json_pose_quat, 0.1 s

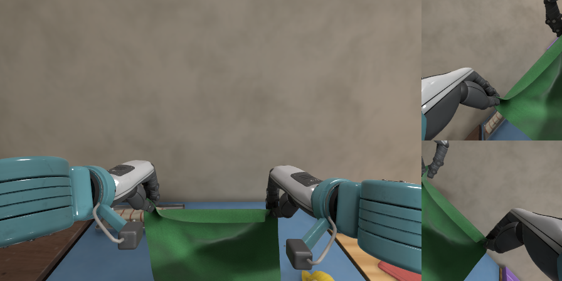R 529 -118 1082, 50 11 -86, 84 18 51, 0, tips 13 36 125, 17 49 125, 4 48 126. L 529 118 1088, 45 -8 -89, -88 17 -45, 0, tips 15 -42 125, 21 -53 126, 5 -48 126. Base. Head 0 17. Camera 199 0 1318, 96 0 -29, 0 -100 0
{"right": {"position": [0.529, -0.118, 1.082], "rotation": [0.164, 0.604, 0.752, 0.208], "gripper": 0.000, "thumb": [0.013, 0.036, 0.125], "index": [0.017, 0.049, 0.125], "middle": [0.004, 0.048, 0.126]}, "left": {"position": [0.529, 0.118, 1.088], "rotation": [0.148, -0.620, 0.749, -0.180], "gripper": 0.000, "thumb": [0.015, -0.042, 0.125], "index": [0.021, -0.053, 0.126], "middle": [0.005, -0.048, 0.126]}, "base": [0.000, 0.000, 0.000], "head": [0.002, 0.299]}

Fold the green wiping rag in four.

{"right": {"position": [0.519, -0.119, 1.080], "rotation": [0.154, 0.608, 0.755, 0.188], "thumb": [0.017, 0.055, 0.119], "index": [0.019, 0.036, 0.120], "middle": [0.005, 0.042, 0.122]}, "left": {"position": [0.519, 0.118, 1.081], "rotation": [0.146, -0.625, 0.747, -0.172], "thumb": [0.017, -0.060, 0.117], "index": [0.020, -0.040, 0.121], "middle": [0.005, -0.042, 0.122]}}
